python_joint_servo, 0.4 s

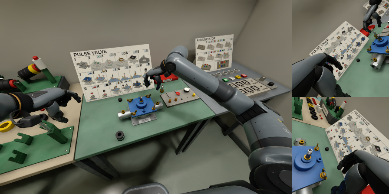R joints 47 54 -34 110 73 -73 4, 594 -115 150, 0 0 -100, 63 77 0, 46, tips 17 16 124, 26 78 125, 6 78 125, -13 41 66. L joints 69 133 -65 142 -80 32 -159, 418 241 219, 19 -5 -98, -95 24 -20, 46, tips 17 -4 124, 27 -89 125, 6 -44 75, -13 -40 66. Torso joints 627. Base. Head -8 45. Camera 131 -12 534, 70 -10 -71, -14 -99 0
right.servo_j([0.827, 0.936, -0.592, 1.927, 1.274, -1.277, 0.062])
right.gripper.move(0.046)
right.move_thumb(0.017, 0.016, 0.124)
right.move_index(0.026, 0.078, 0.125)
right.move_middle(0.006, 0.078, 0.125)
right.move_ring(-0.013, 0.041, 0.066)
left.servo_j([1.203, 2.324, -1.137, 2.471, -1.395, 0.559, -2.773])
left.gripper.move(0.046)
left.move_thumb(0.017, -0.004, 0.124)
left.move_index(0.027, -0.089, 0.125)
left.move_middle(0.006, -0.044, 0.075)
left.move_ring(-0.013, -0.040, 0.066)
torso.move(0.627)
base.move(0.000, 0.000, 0.000)
head.move(-0.139, 0.785)

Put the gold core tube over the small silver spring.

right.servo_j([0.853, 0.891, -0.606, 1.611, 1.325, -1.211, -0.214])
right.gripper.move(0.045)
right.move_ring(-0.013, 0.040, 0.066)
left.move_thumb(0.017, -0.003, 0.124)
left.move_index(0.028, -0.089, 0.125)
head.move(-0.140, 0.785)
